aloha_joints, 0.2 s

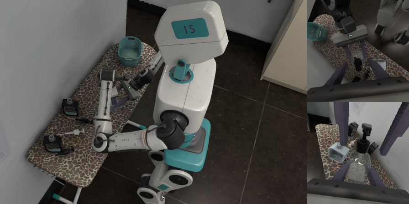R joints 36 59 -83 130 -3 -46 -136, 418 -108 811, 66 43 -62, 70 -66 29, 61. L joints 55 6 -59 102 58 -99 114, 400 -87 908, 5 -34 -94, -59 75 -30, 82. Torso joints 362. Base. Camera 48 920 2207, 8 -62 -78, -96 -25 10
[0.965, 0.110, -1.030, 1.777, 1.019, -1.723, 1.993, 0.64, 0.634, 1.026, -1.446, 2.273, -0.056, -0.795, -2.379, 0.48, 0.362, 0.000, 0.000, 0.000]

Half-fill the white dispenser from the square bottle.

[1.016, 0.141, -1.089, 1.783, 1.070, -1.669, 1.583, 0.64, 0.634, 1.027, -1.446, 2.276, -0.055, -0.798, -2.381, 0.42, 0.362, 0.000, 0.000, 0.000]
